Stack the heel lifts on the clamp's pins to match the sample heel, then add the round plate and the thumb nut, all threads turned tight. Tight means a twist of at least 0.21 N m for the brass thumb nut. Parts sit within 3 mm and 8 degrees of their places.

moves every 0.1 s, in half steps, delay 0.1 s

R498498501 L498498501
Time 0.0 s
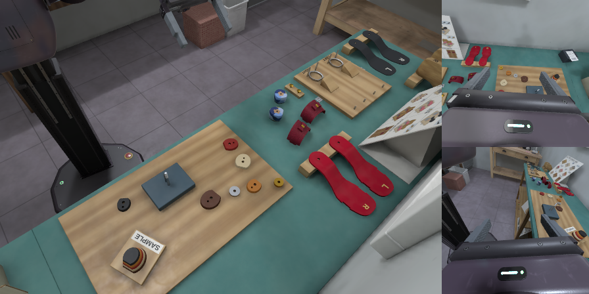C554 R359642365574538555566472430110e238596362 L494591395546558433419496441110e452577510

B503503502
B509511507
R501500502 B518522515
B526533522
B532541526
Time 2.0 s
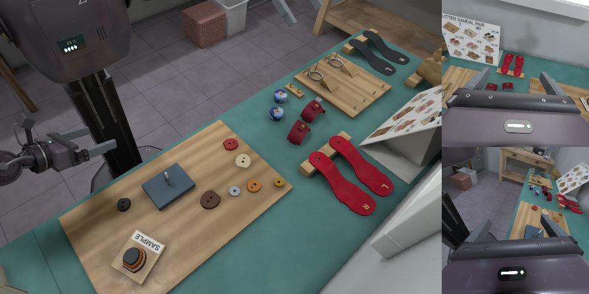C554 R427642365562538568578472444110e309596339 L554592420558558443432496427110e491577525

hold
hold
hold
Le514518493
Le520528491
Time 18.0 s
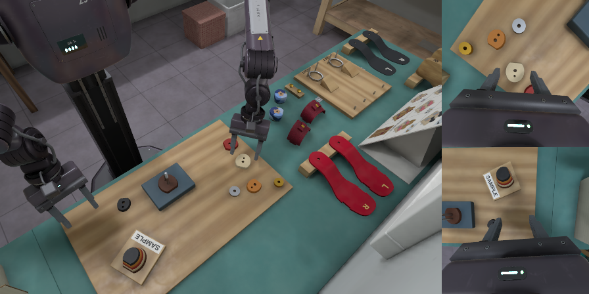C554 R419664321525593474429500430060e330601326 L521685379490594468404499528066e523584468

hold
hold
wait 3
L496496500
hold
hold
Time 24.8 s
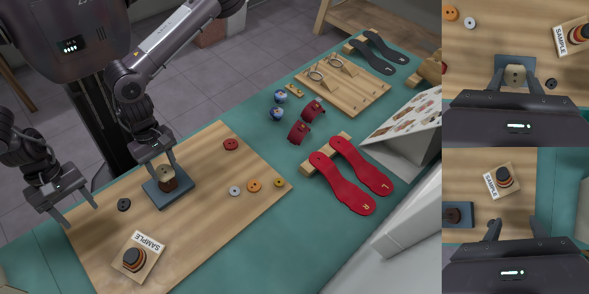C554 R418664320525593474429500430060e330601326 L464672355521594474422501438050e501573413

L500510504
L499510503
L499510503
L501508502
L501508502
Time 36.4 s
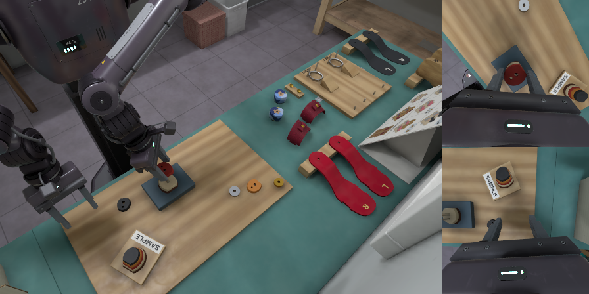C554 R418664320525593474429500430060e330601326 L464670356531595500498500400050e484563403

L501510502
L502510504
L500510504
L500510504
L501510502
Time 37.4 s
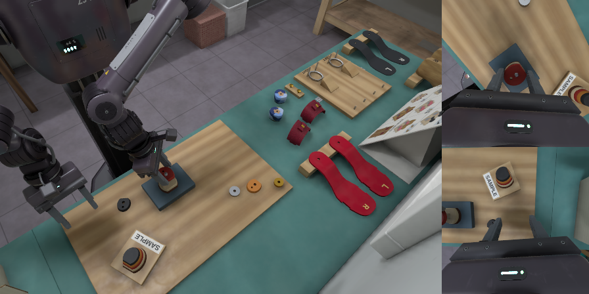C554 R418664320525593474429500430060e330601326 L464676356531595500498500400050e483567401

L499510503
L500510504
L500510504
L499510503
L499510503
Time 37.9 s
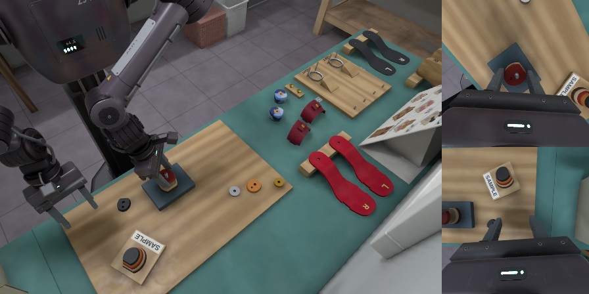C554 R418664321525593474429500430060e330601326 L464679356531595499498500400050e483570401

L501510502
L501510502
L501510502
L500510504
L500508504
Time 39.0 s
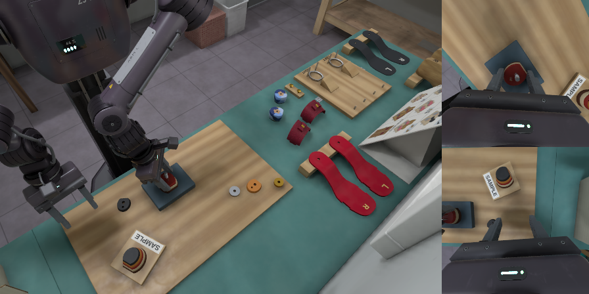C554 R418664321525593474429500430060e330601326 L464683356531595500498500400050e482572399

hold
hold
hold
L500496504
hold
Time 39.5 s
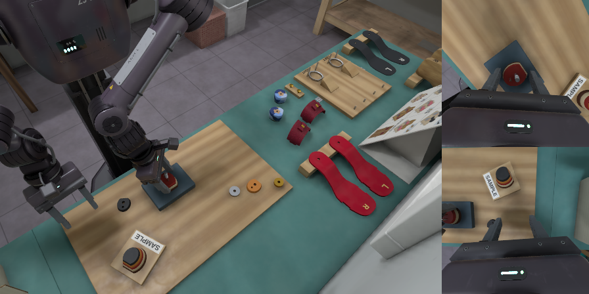C554 R419664321525593474429500430060e330601326 L464683356531595500498500400062e483572399

L502494504
L505492502
L514492502500502500500
L539494504500508500500
L571498505499512498500e528484522
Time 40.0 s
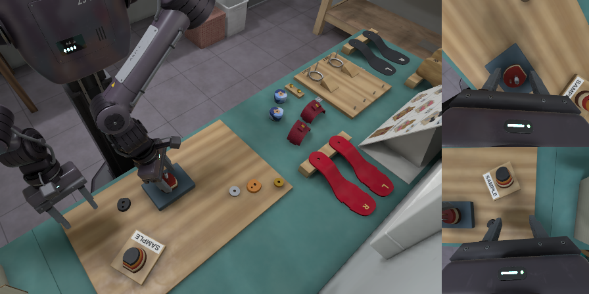C554 R418664320525593474429500430060e330601326 L469682356531595499495500400062e485571401

L604500504499514498500
L626502505499518498500e561498545
L638504506498520496500e581526559
L640506507498520496500e589550571
L638506506500520496500e580560577
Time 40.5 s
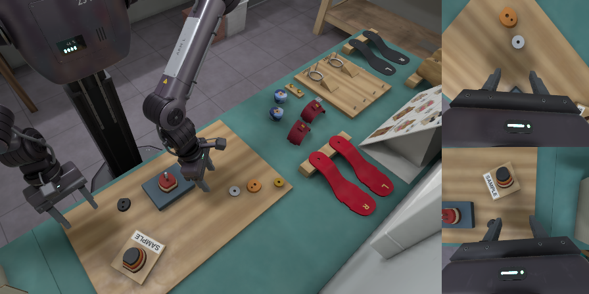C554 R419664321525593474429500430060e330601326 L502683357533594493479500402062e504574416

L631504507500520496500e561552569
L607504507498518496500e542536556
L580502505498514496500e522518532
L545502501499508498500e508510512
L518500500
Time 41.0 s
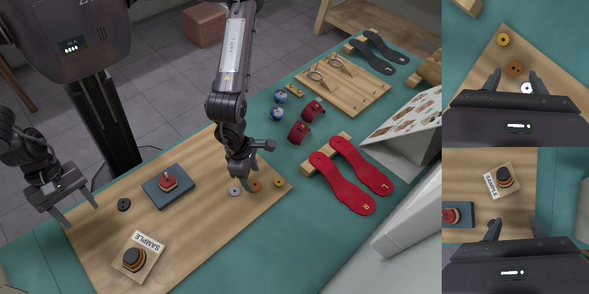C554 R419664321525593474429500430060e330601326 L528685358534593488466500406062e514582429

L503500501
hold
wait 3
L498498501
hold
hold
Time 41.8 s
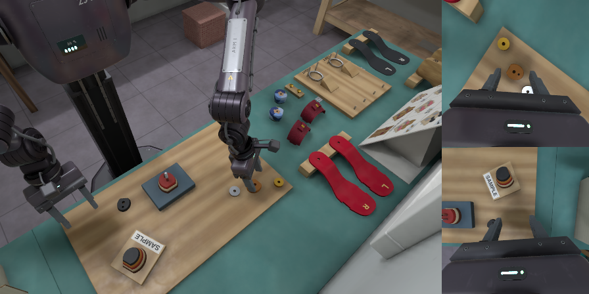C554 R419664321525593474429500430060e330601326 L529685357534593488466500406062e514582429

hold
L499502503
L499506503
L499516503499500498500
L499526503
L499532503
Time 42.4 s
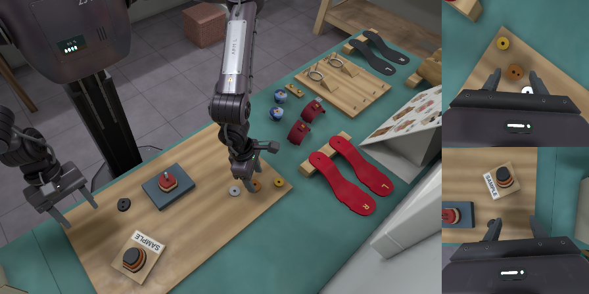C554 R419664321525593474429500430060e330601326 L529688357535593488466500406062e514584428

L501530502
L502520504
L499510503500500500474
hold
hold
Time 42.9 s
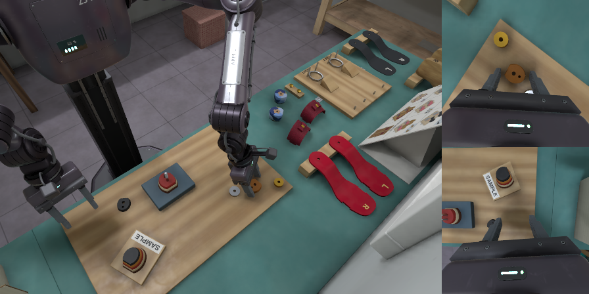C554 R419664321525593474429500430060e330601326 L529694357535593488466500406062e513587427

hold
hold
hold
hold
L499490503
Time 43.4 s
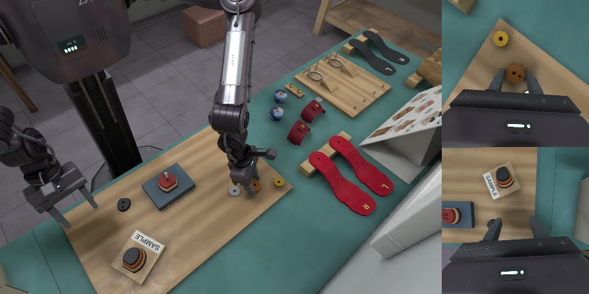C554 R419664321525593474429500430060e330601326 L529694357535593488466500406046e513587427

L499478503
L495454503500504500500
L488430503500510500500
L470412501500526500500
L446406499500544500500e506442532
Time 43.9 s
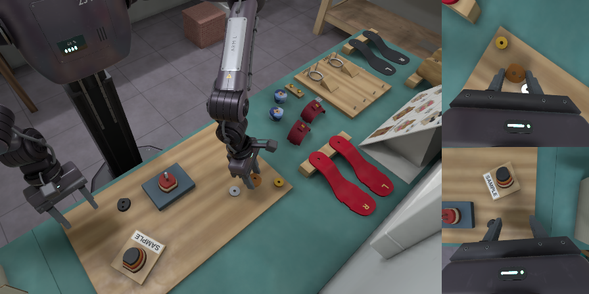C554 R419664321525593474429500430060e330601326 L525679357533593484456500410046e515578432

L421420497500558500500e503446530
L403442497501570502500e502458528
L395468496501576502500e500474520
L393488497500576500500e500488509
L391498498498576501500e499494503
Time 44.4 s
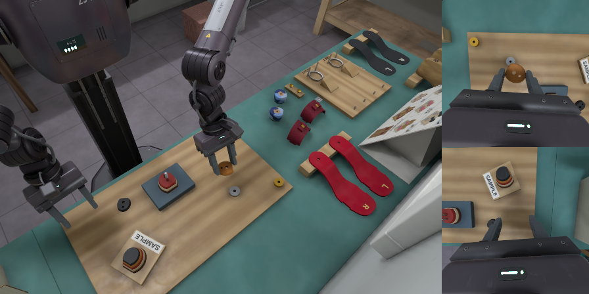C554 R419664321525593474429500430060e330601326 L497666356515593466408501462046e516568439

L389498499499576503500e496494495
L391498503501576502500
L393498503500574500500
L404500503500568500500
L422504503501558502500
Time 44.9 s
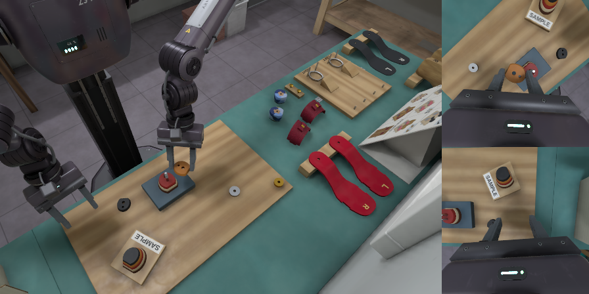C554 R419664321525593474429500430060e330601326 L471666356492593464403501523046e514566435

L448508502501542502500
L470512503498524501500
L489510505498510501500
L498504505
hold
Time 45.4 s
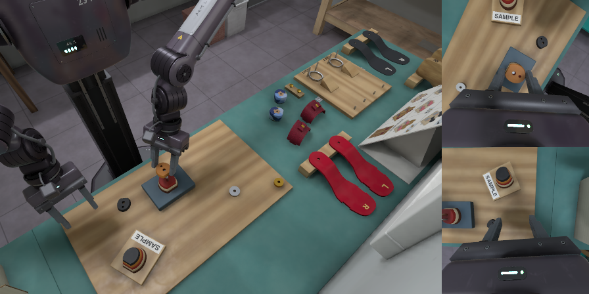C554 R419664321525593474429500430060e330601326 L463668356484593467410500544046e513568433

L499500503
hold
hold
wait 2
L502498504
L504498503
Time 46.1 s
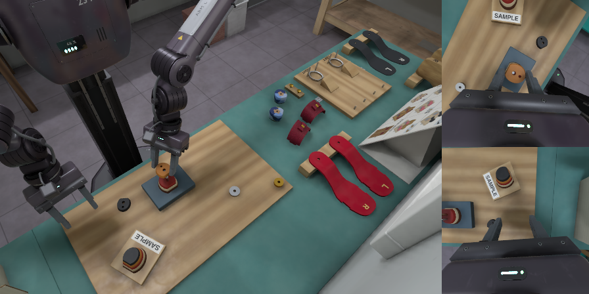C554 R419664321525593474429500430060e330601326 L463668356484593467410500544046e513568433

hold
hold
L499498503
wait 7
L502502504
L502506504
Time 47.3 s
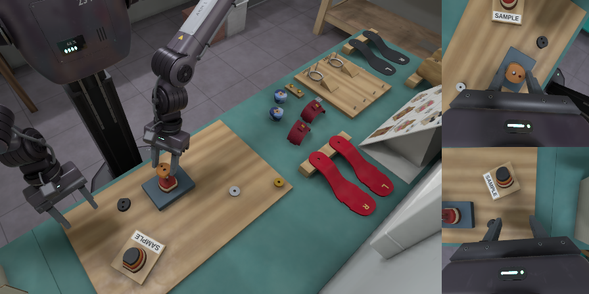C554 R419664321525593474429500430060e330601326 L463668356484593467410500544046e513568433

L501510502e496500491
L499510503e496500491
L499510503
L500510504
L502510504
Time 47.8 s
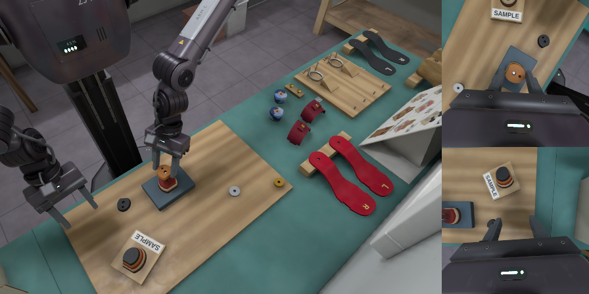C554 R418664320525593474429500430060e330601326 L463672356484593467410500544046e513569431

L501510502
L499510503
L499510503
L499510503
L501510502
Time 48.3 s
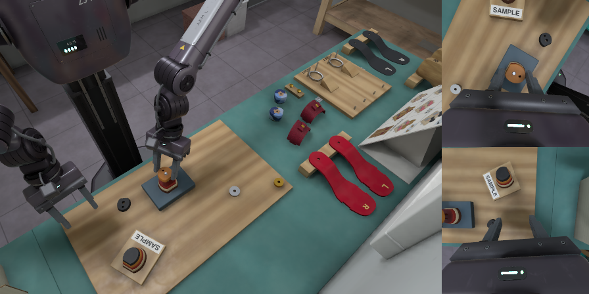C554 R419664321525593474429500430060e330601326 L463675356484593467410500544046e513571430

L502510504
L500510504
L499510503
L499510503
L502510504
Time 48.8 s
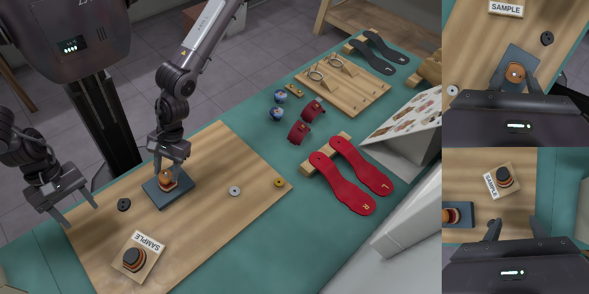C554 R419664321525593474429500430060e330601326 L463678356484593467410500544046e513573429

L502508504
L499508503
L499508503
L501508502
L501504502
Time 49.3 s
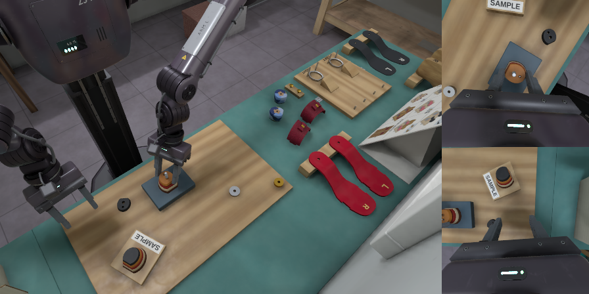C554 R419664321525593474429500430060e330601326 L463681356484593467410500544046e513574429

hold
L499500503
hold
hold
L499500503500500500512
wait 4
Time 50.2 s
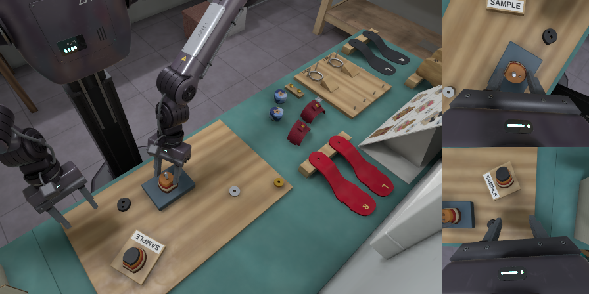C554 R419664320525593474429500430060e330601326 L463681356484593467410500544058e513575429

hold
R500500504500498500500 L502494504
R503500505500494500500 L502488504
R505506511500484500500e500486500 L502472504
R511514519501466502500 L506448508500496500500
R517520527501450502500 L521434521500484500503
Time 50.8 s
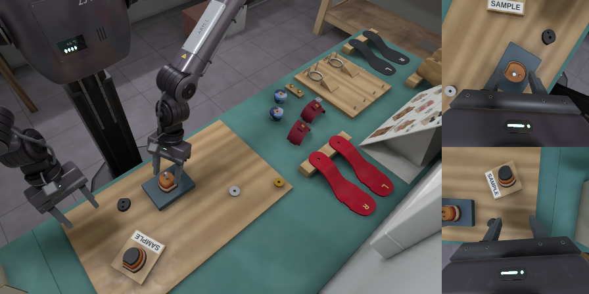C554 R419665322527593477436500423060e329600326 L463677356484593466410500543058e513571431

R521526536501436502500 L545436539500468500500
R525530544501426502500 L570452560500452500500e521474578
R528532546501422502500 L593476580503438501500e524486593
R527532545499422503500 L607492591503428501500e525510605
R525532544499422503500 L614498597502426499500e523536615
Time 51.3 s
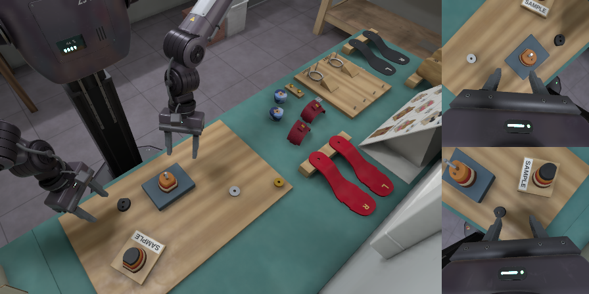C554 R426674332533594499496500400060e331603326 L481664371499593464400500502061e519567455

R522532543499424503500 L608500593502430499500
R519532540499428503500 L592502583502436499500e506540588
R513530533499438503500 L569500563502450499500
R508524523498454501500 L541500540502468499500
R503518512500472500500 L520500519502484499500
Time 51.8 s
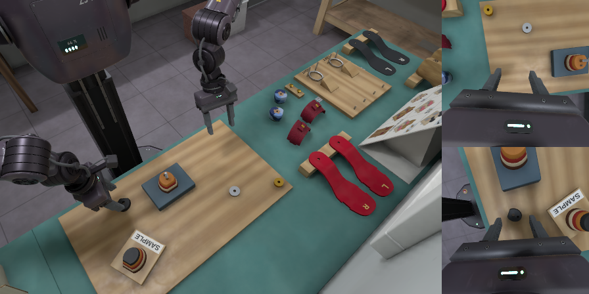C554 R432682342525595517557500418060e342608323 L506664392518593469415499448061e521575478

R500510504500488500500 L506500508502494499500
R498504501
L498498501499500498500
R496498502500500500500
hold
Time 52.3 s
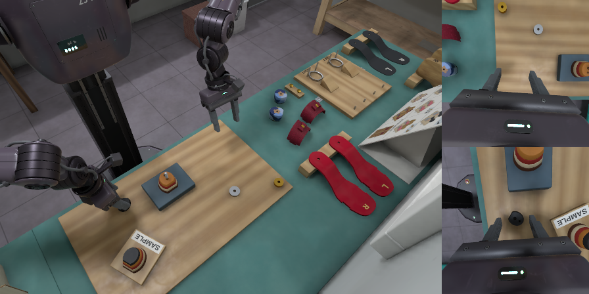C554 R432685343523595519564500423060e343608323 L507664393520593470417500444061e521576478

hold
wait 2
R497500499 L496498500
hold
hold
L498500501
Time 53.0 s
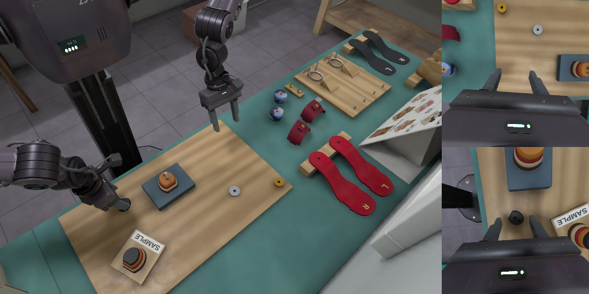C554 R432685342523595519564500423060e343608323 L507664393520593470417500444061e521575478

hold
hold
R499502503
R499506503
R499516503
R501526502
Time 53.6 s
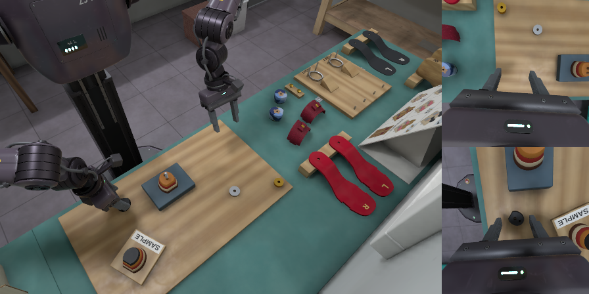C554 R432687343523595519564500423060e343609323 L507664393520593470417500444061e521575478

R500532500
R498530501
R499520503
R499512503500500500471
hold
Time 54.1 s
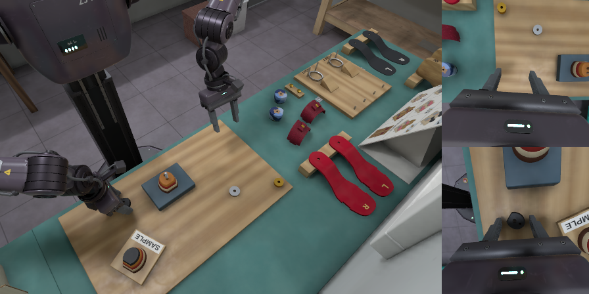C554 R432693343523595520564500423060e344612323 L507664393520593470417500444061e521575478

R498500501
hold
hold
hold
hold
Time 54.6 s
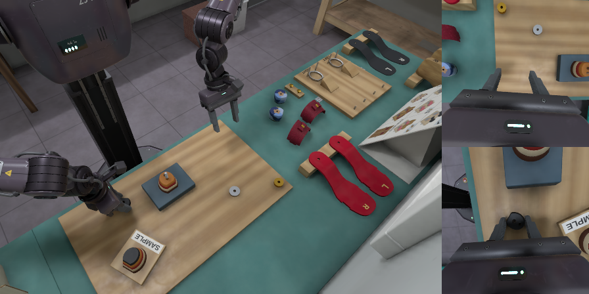C554 R432694343523595520564500423041e344612323 L507664393520593470417500444061e521575478

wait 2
R498492501
R498482501
R501456502500502500500
R504430503500508500500
R509412505500524500500
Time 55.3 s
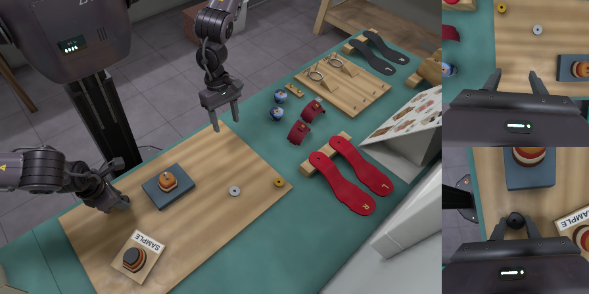C554 R433684343524595519562500422041e343609323 L507664393520593470417500444061e521575478

R517408508500542500500e510462489
R525420510500556500500e524450485
R533438513500568500500e534446482
R535466513500574500500e550454485
R535486513500576500500e562458486
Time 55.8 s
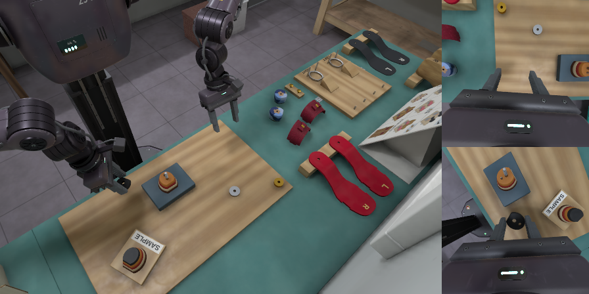C554 R440666345530595503512500401041e350596319 L507664393520593470417500444061e521575478

R535496514500576500500e576454489
R534498515500576500500e589442496 Le500500496
R531498514500576500500e597430505
R528500513500576500500e606424519
R531496514500576500500e610418532
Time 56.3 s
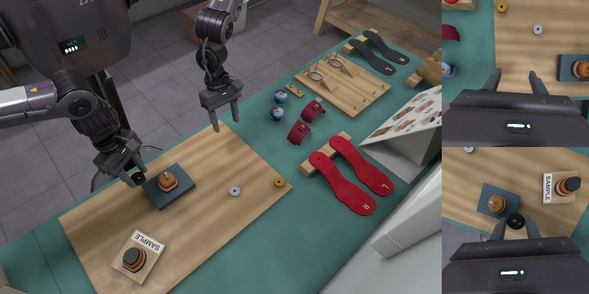C554 R449666349525595483444500417041e375579320 L507665393520593470417500444061e521576478

R529498515500576500500e606430543
R527498516500576500500e601440555
R526500514500576500500e592450561
R526498517502576499500e585456568
R526498517501576497500e574466569
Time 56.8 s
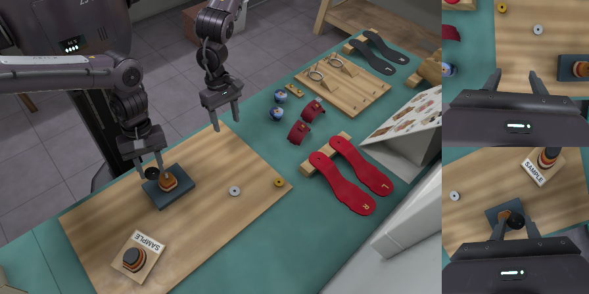C554 R458666352507595471403499474041e402563335 L507664393520593470417500444061e521575478

R523498516499572498500e563478563
R518500514500564500500e551490553
R511506510500546500500e539498541
R507512506500530500500e524506524
R502510504e514510511
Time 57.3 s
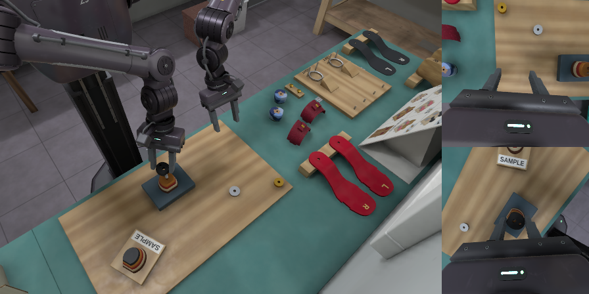C554 R463668356491595471404499527041e414560348 L507665393520593470417500444061e521575477

R499506503501504497500
hold
R496500502500500500500
hold
hold
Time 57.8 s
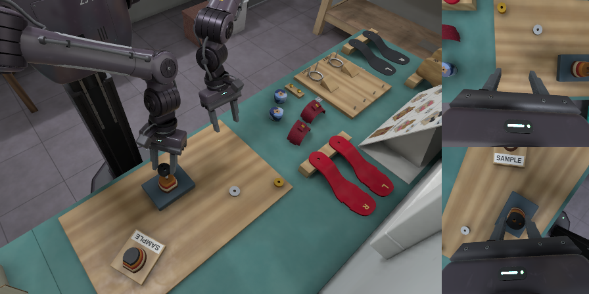C554 R463668356491595471404500527041e415561348 L507664393520593470417500444061e521575478

R497498499
hold
hold
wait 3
R496502500
R495504498
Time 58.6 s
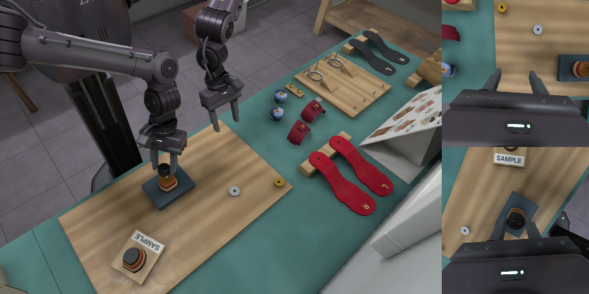C554 R463668356491595471404500527041e414561348 L507665393520593470417500444061e521575478

R496506497
R497508499
R496510502
R496512502
R496510500
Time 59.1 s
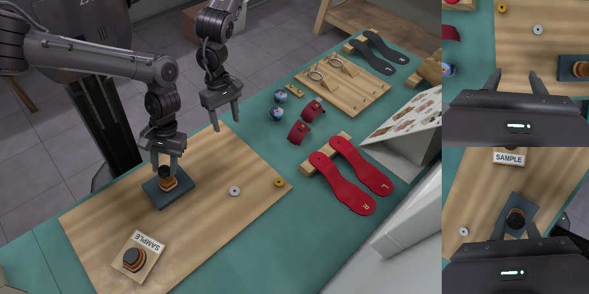C554 R463671356491595471404500527041e415563347 L507665393520593470417500444061e521575478

R497510499
R497510499
R496510502
R496510502
R498510501
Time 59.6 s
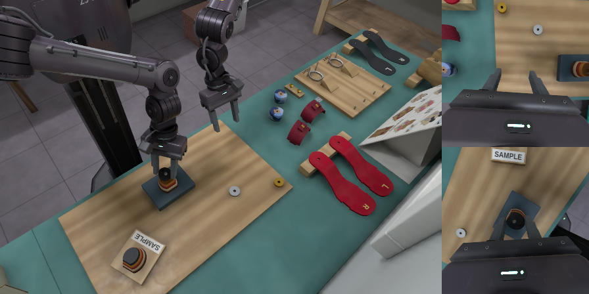C554 R463674355491595471404500527041e416565347 L507665393520593470417500444061e521575478

R498510501
R498510501
R496510500
R496510500
R496508500
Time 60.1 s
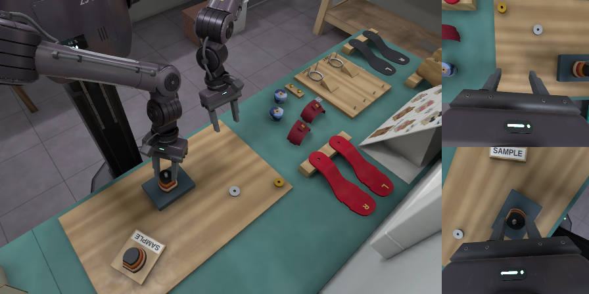C554 R463677355491595471404500527041e417567347 L507665393520593470417500444061e521575478

R498504501
R498502501
hold
R496500500
hold
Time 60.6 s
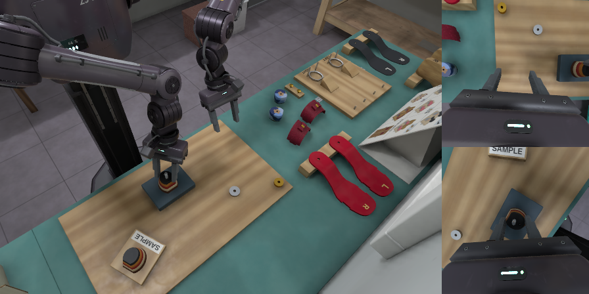C554 R463679355492595471404500527041e417567347 L507665393520593470417500444061e521575478

hold
hold
R498500501
R498500501500498500512
hold
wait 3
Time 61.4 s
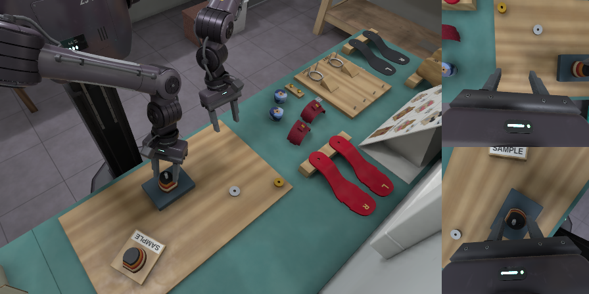C554 R463679355492595471404500526053e417567348 L507665393520593470417500444061e521575478

hold
R496496500
R496488500
R497474499 L497498499500500500488
R497454499 L498502492
R491442495500496500500e483460501 L501510473500502500500
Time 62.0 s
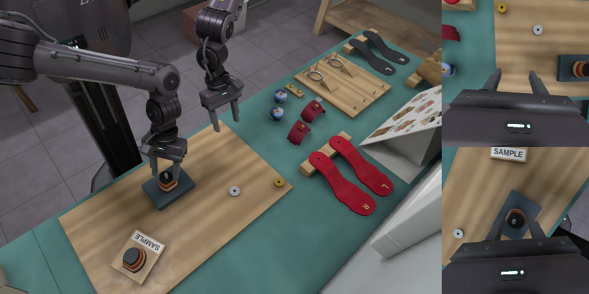C554 R463673355492595471404500526053e415564347 L507665392520593470417500444061e521575477

R478444486500486500500 L505522445500504500500
R459460469498472501507 L510532413500504500500
R434480445497456499500 L516544382500506500500
R412494426497442499500 L517550371499508498500
R396498419497436499500e374466444 L514550379499508498500e482524385
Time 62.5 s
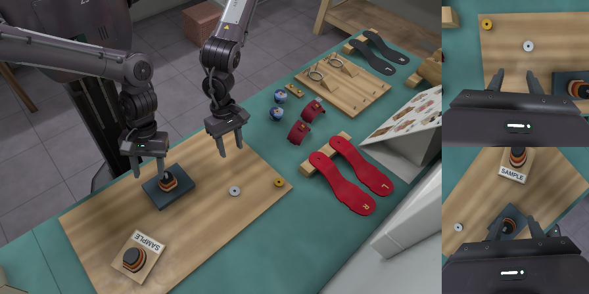C554 R450664344502595468400500494056e397552338 L512675367518594470415500448049e521578451

R391498418496434500500e355470451 L511544405e479524408
R394496424496432500500e337486459 L506534442497504499500e484524441
R402496433497436499500e325508470 L504524471
R421498444497446499500e324544474 L503512492
R441500459497458499500e350570482
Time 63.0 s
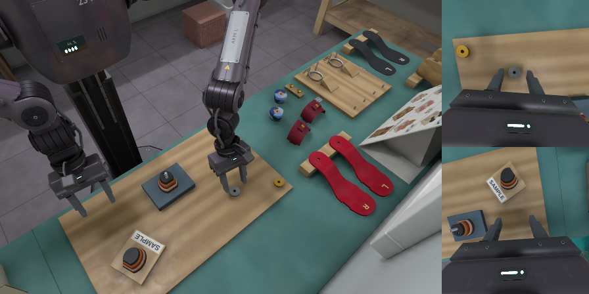C554 R423664324522594472421500439060e352552328 L513684351518593469413500451049e518582436

R464502475498474501500e408556492
R484500490498488501500e462528498
hold
hold
R501498502500500500500
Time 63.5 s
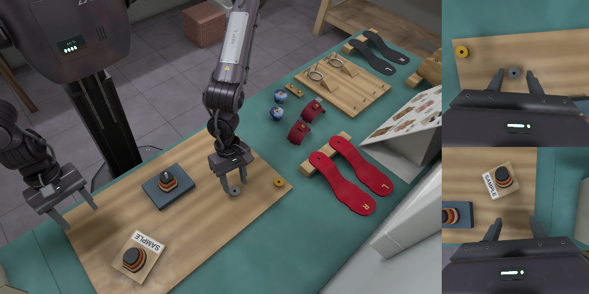C554 R419664320525593474429500430060e338560327 L514684351518593469413500451049e518582436

hold
L498498501
hold
R499498503 L501504502
L502510504
